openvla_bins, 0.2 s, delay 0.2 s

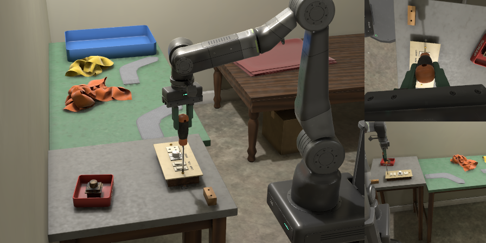R 1 7 1628, 1 89 46, -92 19 -34, 31. Base. Camera 960, -1 -89 -45

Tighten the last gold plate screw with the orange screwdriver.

127 128 129 129 207 168 50 128 128 128
